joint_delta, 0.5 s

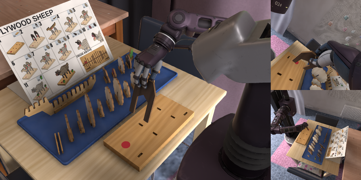R joints 103 78 -98 107 144 -67 -67, 396 -212 207, 2 32 -95, 4 95 32, 6, tips 18 34 104, 19 48 104, 3 56 105, -8 34 55, -18 33 50. Torso joints 528. Base. Camera 13 277 712, 50 -58 -65, -76 -66 0

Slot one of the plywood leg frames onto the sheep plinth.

R405530476490513520364494t501506498i499496498r500500500l500500500 B500500500
